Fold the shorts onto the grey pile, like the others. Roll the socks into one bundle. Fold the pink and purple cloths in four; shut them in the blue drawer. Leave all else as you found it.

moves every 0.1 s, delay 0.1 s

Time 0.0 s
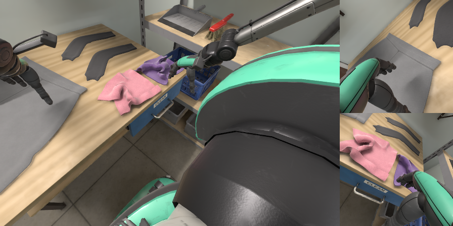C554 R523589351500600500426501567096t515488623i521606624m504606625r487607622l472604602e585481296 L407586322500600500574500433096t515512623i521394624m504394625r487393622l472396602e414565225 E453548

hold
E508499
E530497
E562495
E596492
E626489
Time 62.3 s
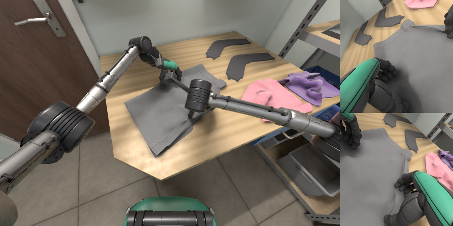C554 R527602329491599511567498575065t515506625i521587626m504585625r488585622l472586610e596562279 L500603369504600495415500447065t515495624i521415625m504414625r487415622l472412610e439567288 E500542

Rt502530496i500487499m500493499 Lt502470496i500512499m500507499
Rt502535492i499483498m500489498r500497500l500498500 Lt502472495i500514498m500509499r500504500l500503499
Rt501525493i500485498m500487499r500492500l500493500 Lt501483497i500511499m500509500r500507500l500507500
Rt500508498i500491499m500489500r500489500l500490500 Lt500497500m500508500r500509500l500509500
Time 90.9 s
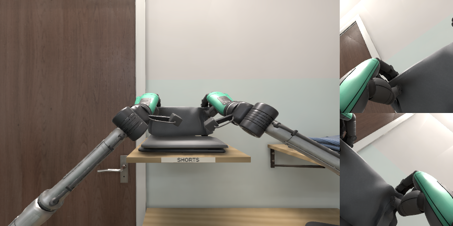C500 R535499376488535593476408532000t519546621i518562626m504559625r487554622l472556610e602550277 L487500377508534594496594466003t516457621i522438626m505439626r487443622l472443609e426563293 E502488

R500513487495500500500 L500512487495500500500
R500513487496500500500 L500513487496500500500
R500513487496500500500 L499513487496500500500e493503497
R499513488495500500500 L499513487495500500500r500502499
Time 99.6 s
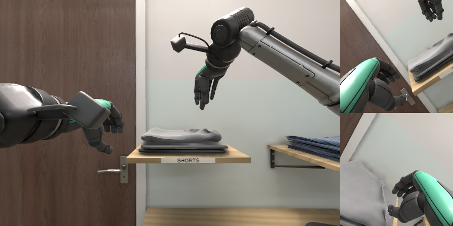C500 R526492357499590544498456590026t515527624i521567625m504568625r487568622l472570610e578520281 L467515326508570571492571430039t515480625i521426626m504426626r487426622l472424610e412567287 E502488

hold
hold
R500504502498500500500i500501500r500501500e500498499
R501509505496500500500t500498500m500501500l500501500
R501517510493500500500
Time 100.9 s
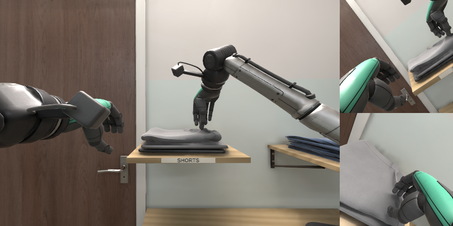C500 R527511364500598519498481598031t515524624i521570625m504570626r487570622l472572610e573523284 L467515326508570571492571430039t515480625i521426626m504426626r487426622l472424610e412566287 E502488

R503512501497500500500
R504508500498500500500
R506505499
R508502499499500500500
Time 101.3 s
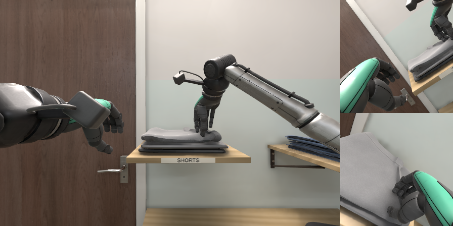C500 R528516364500599515498485599031t515524624i521570625m504570626r487570622l472572610e574526285 L467515326508570571492571430039t515480625i521426626m504426626r487426622l472424610e412567286 E502488

R509501499
R507497499501500500500
R505493499503500500500
R503485498504500500500e504493495
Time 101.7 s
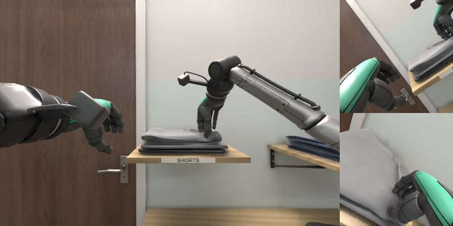C500 R531517364500599515498485599031t515524624i521570625m504570626r487570622l472572610e577527284 L467515326508570571492571430039t515480625i521426626m504426626r487426622l472424610e412567286 E502488

R502480496505500500500
R503479491508501500500
R504481485511501500500
R506484475514501500500
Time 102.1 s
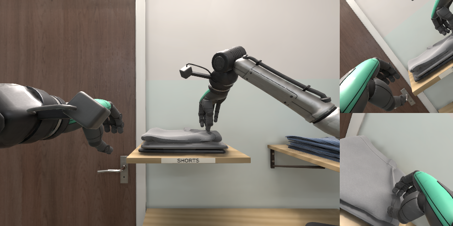C500 R532510362500598522498478598031t515524624i521570625m504570626r487570622l472572610e579524283 L467515326508570571492571430039t515480625i521426626m504426626r487426622l472424610e412567287 E502488

R507485466515501500500
R509488459515502500500
R510490457514502500500t500498500i500502500m500501500r500502500l500502500
R512496458512502500500e531509483
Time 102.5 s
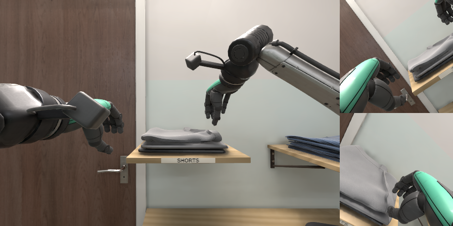C500 R535504351500591542500458591031t515524624i521570625m504570626r487570622l472572610e590528279 L467515326508570571492571430039t515480625i521426626m504426626r487426622l472424610e412567286 E502488

R515500462509501500500t500497500i500503500m500503500r500503500l500503500e530508481
R519503464506501500500
R522505464505502500500t500498500i500502500m500503500r500502500l501502500
R524509464505502500500t500498500i500502500r500502500l501502500
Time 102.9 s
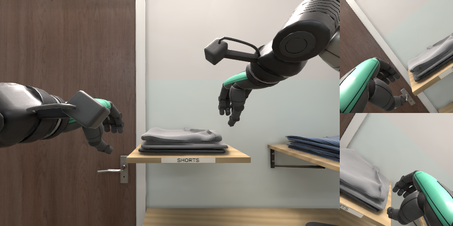C500 R542503334501583556502444583037t515521624i521573625m504573626r487574622l472575610e606533269 L467515326508570571492571430039t515480625i521426626m504426626r487426622l472424610e412567286 E502488

R524511467505501500500t500498500i500502500m500502500
R520510475504501500500
R515507484
R507504492
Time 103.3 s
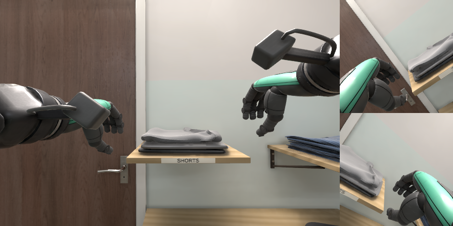C500 R550507323502579562504438579040t514519624i521575625m504575626r487575622l473577610e614537262 L467515326508570571492571430039t515480625i521426626m504426626r487426622l472424610e412567287 E502488

hold
R500500500500500499500
R500499500
hold
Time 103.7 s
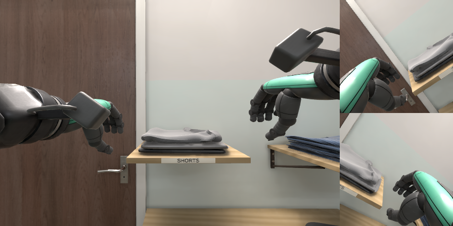C500 R552508321503579562504438579041t514519624i521575625m504575626r487575622l473577610e616538260 L467515326508570571492571430039t515480625i521426626m504426626r487426622l472424610e412567287 E502488

hold
hold
B498496500
B495488499
B490478498
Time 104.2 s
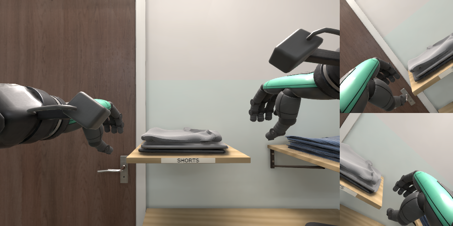C500 R552508321503579562503438579041t514519624i521575625m504575626r487575622l473577610e617538259 L467516326508570571492571430039t515480625i521426626m504426626r487426622l472424610e413567286 E502488

B486470497
R505500497500500501500 L505498497 B482464497
R503499498 B480458496
B478454496
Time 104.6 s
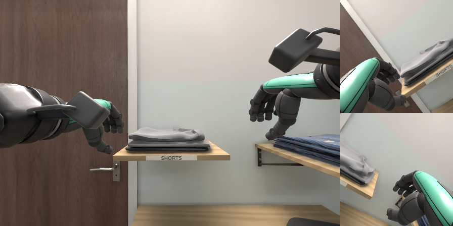C500 R552508321503579561504438579041t514519624i521575625m504575626r487575622l473577610e616538260 L467515326508570571492571430039t515480625i521426626m504426626r487426622l472424610e412567287 E502488

B478452496
B477452496
B478453495
B479456496
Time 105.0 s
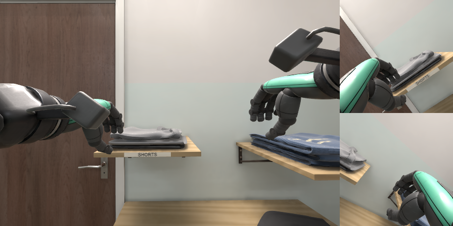C500 R552508321503579561504439579041t514519624i521575625m504575626r487575622l473577610e613538261 L467515326508570571492571430039t515480625i521426626m504426626r487426622l472424610e409567288 E502488

B482461497
B484468497
B488476497
B493485498
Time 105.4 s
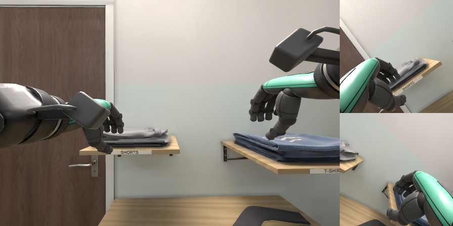C500 R552508321503579562504438579041t514519624i521575625m504575626r487575622l473577610e613538261 L467515326508570571492571430039t515480625i521426626m504426626r487426622l472424610e410567287 E502488

hold
hold
hold
hold
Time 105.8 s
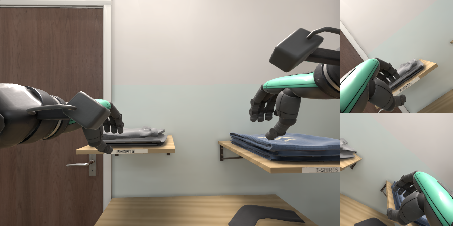C500 R552508321503579561503439579041t514519624i521575625m504575626r487575622l473577610e616538260 L467515326508570571492571430039t515480625i521426626m504426626r487426622l472424610e412567286 E502488

hold
hold
hold
hold
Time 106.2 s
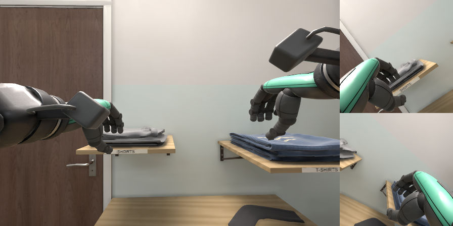C500 R552508321503579562504438579041t514519624i521575625m504575626r487575622l473577610e615538260 L467515326508570571492571430039t515480625i521426626m504426626r487426622l472424610e412567287 E502488

E499503
E494520
E486550
E475586
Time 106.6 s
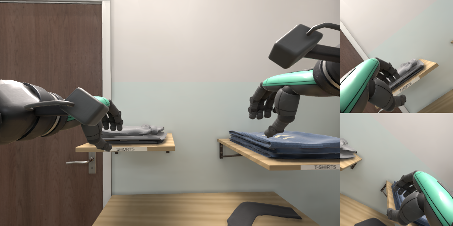C503 R550506322502579562502438579041t514519624i521575625m504575626r487575622l473577610e615537262 L465514324507570571493571430039t515480625i521426626m504426626r487426622l472424610e411565284 E501491

E467616
E461632
E462632
E467614
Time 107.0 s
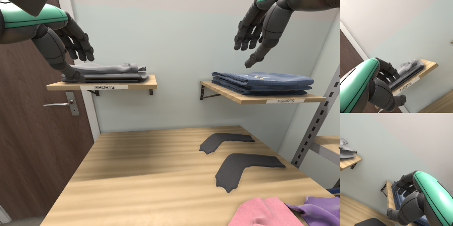C531 R536495327493579561491438578041t514519624i521575625m504575626r487575622l473577610e609525277 L452502318497570571503571430039t515480625i521426626m504426626r487426622l472424610e404554270 E493520

E476582
hold
hold
hold
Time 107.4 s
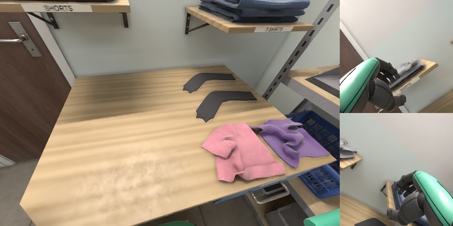C547 R528489332488579560485438577041t514519624i521575625m504575626r487575622l473577610e604519288 L444496316491570571509571430039t515480625i521426626m504426626r487426622l472424610e400548265 E488535

hold
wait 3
R500506502499501500500 L497505500499501500500r500499500
R500514504498501500500t501499500i500501500m500501500r500501500l500501500 L494511500498501500500i500499500
R499528508495502499500 L488522500495503500500t500501500m500499500r500498500l500499500
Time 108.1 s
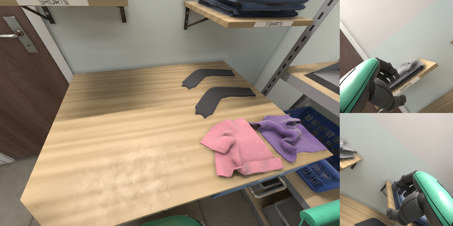C547 R527489332488579560485439577041t514519624i521575625m504575626r487575622l473577610e604519288 L444496316491570570509571430039t515480625i521426626m504426626r487426622l472424610e400548264 E488536

R498539512493503499500t500498500i500501500m500501500r500502500l500502499 L484531501493504499500
R498546514492504499500 L482537501492505499500t500502500i500498500m500498500r500498500l500498500
R499548515492505499500t500498500i500501500m500501500l500502500 L482539501492505499500i500499500
R500549515492505499500e506514497 L484539500492505500500t501502500i500498500m500498500r500498500l500498500
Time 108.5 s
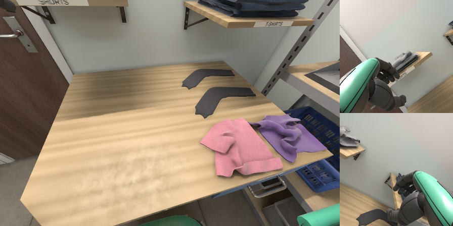C547 R527506337492585553488447584044t515517624i521576625m504576626r487577622l473579609e606526288 L437510316496577564505564423042t514481625i521425626m504425626r487424622l472422610e395561254 E488536

R500549516492505499500i500502500m500502500r500501500 L488540500491505500500
R500549516493505499500t500499500i500501500 L492540500491505500500t500502500i500498500m500498500r500498500l500498500
R500549517493505499500t500499500i500501500r500502500l500501500 L495540501491505500500
R501549517494506499500i500501500 L497539501491506501500t500502500i500498500l500498500
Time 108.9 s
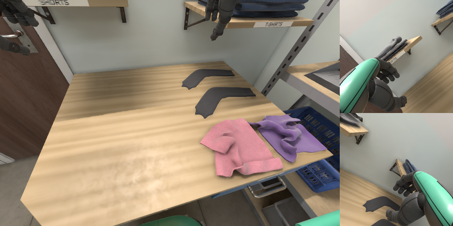C547 R527526343496590544493456589046t515516624i521578625m504578626r487578622l473580609e607532288 L433527315500584554499554416046t515483625i521423626m504422626r487422622l472420610e394572243 E488536

R501548517495507500500t500499500l500501500 L499539501491508501500m500499500
R501549516497508500500t500499500i500501500e497513502 L500540500491508501500r501499500
R502549517497508500500t500498500i500501500m500501499r500501500l500501500 L500540499491508501500t500502500i500499500m500499500r500498500l500499500
R503548517497509500500 L500540498491508502500
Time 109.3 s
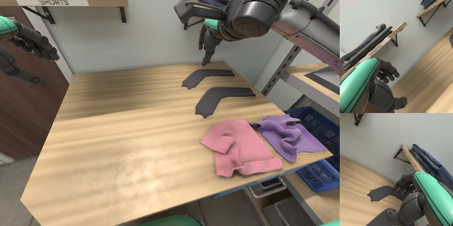C547 R527544349500592538501462592048t515515624i521578625m504578626r487579622l473581609e606537288 L433541315504589544491545411048t515485625i521421626m504421626r487421622l472419610e395577236 E488536

R503548518496509500500i500501500m500502500r500501500l500501500 L501540498490508502500i500499500m500499500r500499500l500499500
R503547517496508500500 L500539498491508501500
R503544516497507500500 L500536498492507501500
R503533512498505500500e495508503 L500527498494505501500
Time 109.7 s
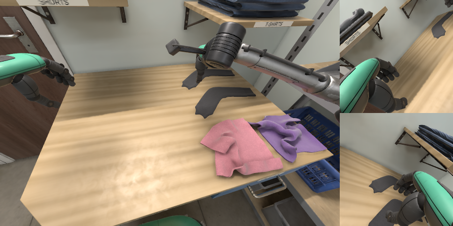C547 R529566357505595532513467594051t515514624i521579625m504580625r487580622l473582610e603545290 L433559314507595531478531408051t515486625i521421626m504420626r487420622l472418610e396583226 E488536

R502521508499504500500 L501517498495504501500
R502509504 L501508499
L500503499
hold
